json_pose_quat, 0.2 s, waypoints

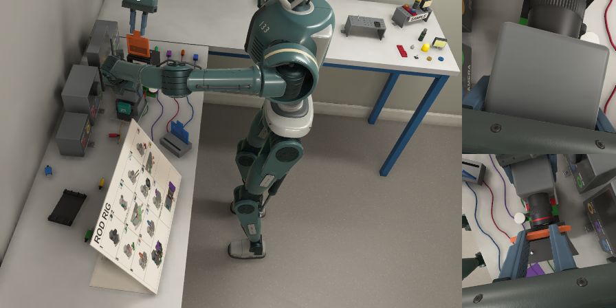R 540 -103 273, 7 42 -90, 99 -17 0, 26. L 562 25 102, -8 -45 -89, -99 17 0, 82. Base. Camera 244 1196 1226, -5 -63 -77, -99 -5 10
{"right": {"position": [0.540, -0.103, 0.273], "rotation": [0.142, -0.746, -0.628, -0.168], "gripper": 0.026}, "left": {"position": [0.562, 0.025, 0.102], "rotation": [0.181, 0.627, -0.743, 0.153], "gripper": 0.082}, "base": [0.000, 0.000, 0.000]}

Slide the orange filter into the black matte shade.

{"right": {"position": [0.541, -0.103, 0.268], "gripper": 0.014}, "left": {"position": [0.560, 0.021, 0.090], "rotation": [0.180, 0.627, -0.743, 0.151], "gripper": 0.069}}
